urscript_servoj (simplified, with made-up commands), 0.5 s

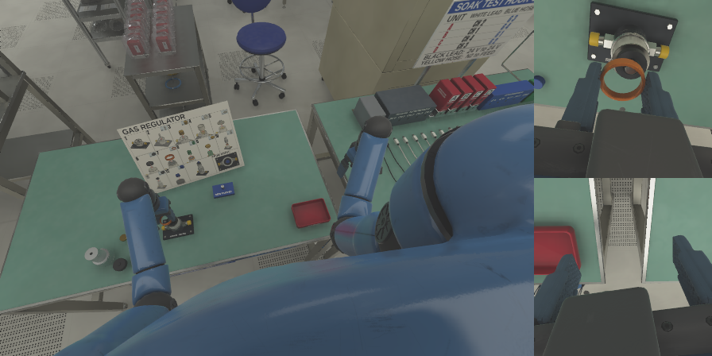R joints 43 11 100 0 -111 -43, 385 -496 177, 0 0 -100, 0 -100 0, 94. L joints -1 9 93 0 -101 -9, 490 205 121, 0 0 -100, -17 -98 0, 43. Torso joints 828. Base. Camera 91 -26 916, 45 -19 -87, -39 -92 0
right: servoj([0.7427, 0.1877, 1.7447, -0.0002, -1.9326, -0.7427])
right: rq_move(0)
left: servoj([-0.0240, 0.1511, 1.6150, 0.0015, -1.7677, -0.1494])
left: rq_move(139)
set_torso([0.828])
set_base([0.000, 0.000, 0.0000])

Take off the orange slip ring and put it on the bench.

right: servoj([0.7429, 0.1883, 1.7435, -0.0001, -1.9322, -0.7429])
left: servoj([0.1772, 0.1339, 1.5391, -0.0002, -1.6765, -0.3509])
left: rq_move(166)
set_base([0.000, 0.000, 0.0001])
